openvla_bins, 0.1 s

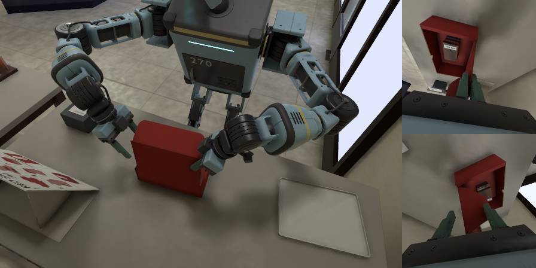R -211 36 740, 45 69 57, 42 -72 55, 66. L -14 91 697, -55 44 71, -27 71 -65, 7. Base. Camera 778, 4 -65 -76

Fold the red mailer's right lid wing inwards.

131 130 125 123 121 122 152 128 128 128 128 128 128 15 128 128 128
